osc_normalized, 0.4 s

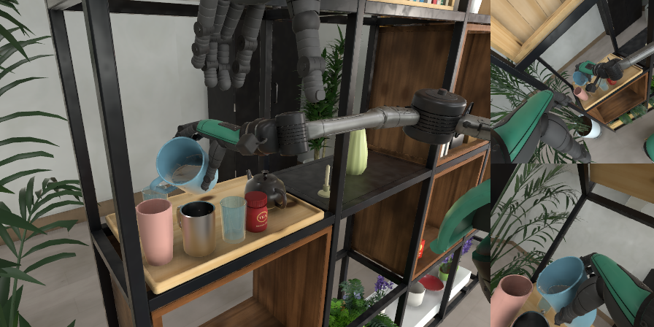R 555 290 204, 54 35 -77, 73 25 63, 88, tips 15 -9 124, 20 97 126, 4 92 126, -12 90 122, -28 91 108. L 245 355 394, 0 0 -100, -100 0 0, 96, tips 15 12 123, 21 -106 124, 4 -106 125, -13 -107 122, -28 -104 102. Camera 1 565 429, 75 -56 -35, -60 -80 0

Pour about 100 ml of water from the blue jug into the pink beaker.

[-0.074, -0.200, -0.052, -0.041, -0.005, -0.146, -0.51, 0.000, 0.000, 0.000, 0.000, 0.000, 0.000, 0.000, 0.000, 0.000, 0.000, 0.000, 0.000, 0.000, 0.000, 0.000, 0.000, 0.000, 0.000, 0.000, 0.000, 0.000, -1.00, 0.000, 0.000, 0.000, 0.000, 0.000, 0.000, 0.000, 0.000, 0.000, 0.000, 0.000, 0.000, 0.000, 0.000, 0.000]
